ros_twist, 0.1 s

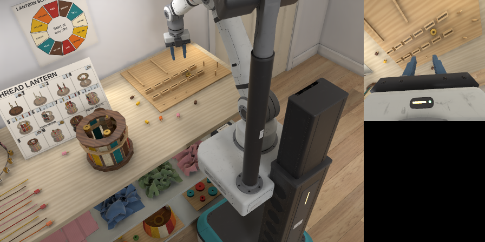R 608 -26 175, 0 1 -100, -39 -92 0, 42. Base. Camera -519 619 1092, 61 -33 -72, -56 -83 -9

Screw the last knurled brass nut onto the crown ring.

twist: {linear: {x: 0.059, y: -0.135, z: -0.167}, angular: {x: 0.00, y: 0.01, z: 0.52}}
gripper: {position: 0.042}
cmd_vel: {linear: {x: 0.000, y: 0.000}, angular: {z: 0.00}}
